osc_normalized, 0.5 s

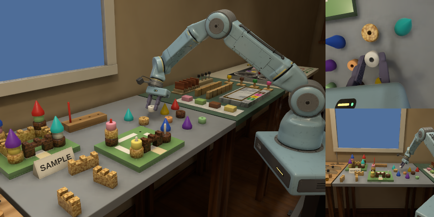R 621 -236 60, 29 41 -86, 81 -59 -1, 32. Camera 609 892 439, -4 -94 -33, -100 4 1

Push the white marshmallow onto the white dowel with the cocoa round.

[-0.143, 0.658, 0.222, -0.015, -0.001, -0.015, 0.13]
